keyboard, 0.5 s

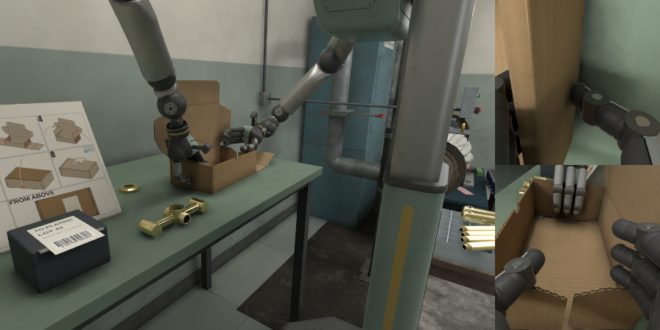R -41 239 1093, -55 14 -82, -83 -21 52, 58, tips 0 -38 145, 23 37 146, 0 37 147, -23 37 147. L -166 303 868, 13 97 20, -49 24 -84, 3, tips 0 1 141, 23 -20 145, 0 -20 145, -23 -20 145. Base. Camera 336, 1 28 96, 100 -2 0

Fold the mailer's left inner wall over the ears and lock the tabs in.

R> x1 thumb 0 -1 -1 L> a1 r1 s1 i11 l6 x3
